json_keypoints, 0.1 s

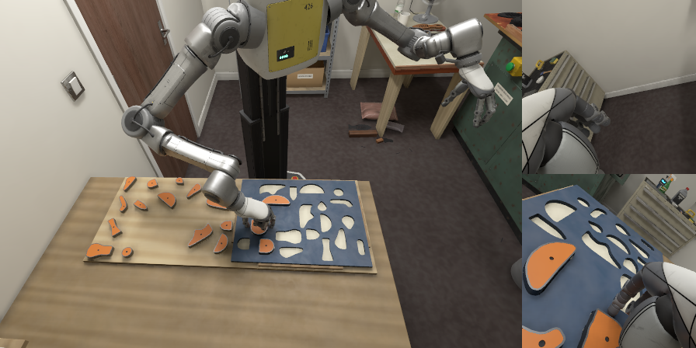R 456 -366 923, 2 -2 -100, 61 79 -1, 43, tips 12 9 134, 16 89 135, 7 48 68, -11 46 61. L 582 339 1162, 0 0 -100, -100 0 0, 104, tips 9 10 133, 25 -112 135, 6 -113 135, -11 -113 131. Base. Camera 892 -568 1737, -58 30 -75, 51 86 -6
{"right": {"points": [453.5, -363.3, 1042.5, 436.7, -391.2, 922.7, 475.3, -341.0, 922.4], "thumb": [11.8, 9.2, 134.4], "index": [16.3, 89.4, 135.4], "middle": [6.8, 48.1, 68.3], "ring": [-10.7, 46.2, 61.3]}, "left": {"points": [582.5, 339.6, 1282.2, 520.4, 339.5, 1162.3, 644.1, 339.5, 1162.0], "thumb": [8.8, 9.9, 133.1], "index": [24.9, -112.5, 134.8], "middle": [6.5, -112.5, 135.3], "ring": [-11.4, -113.3, 131.3]}, "base": [0.0, 0.0, 0.000]}

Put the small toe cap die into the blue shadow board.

{"right": {"points": [453.5, -363.7, 1044.6, 436.9, -391.3, 924.8, 475.1, -341.6, 924.5], "thumb": [12.1, 10.0, 134.4], "index": [16.4, 91.0, 135.4], "middle": [6.8, 47.4, 73.5], "ring": [-10.7, 45.7, 66.5]}, "left": {"points": [582.4, 339.4, 1282.2, 520.4, 339.3, 1162.3, 644.1, 339.3, 1162.2]}}
